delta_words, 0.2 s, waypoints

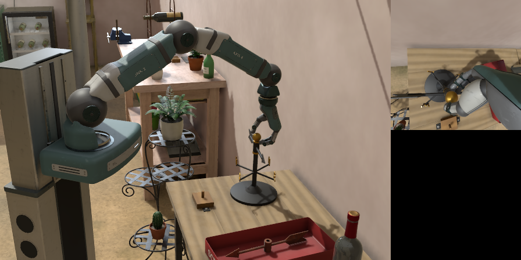R 229 658 1559, -50 80 35, 65 61 -46, 33, tips 15 22 125, 24 71 126, 6 71 125. Base. Camera 897, 0 38 93, 100 0 0

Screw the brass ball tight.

R away 2 ccw 30 open 1t500500500i500499500m500500500 B500500500
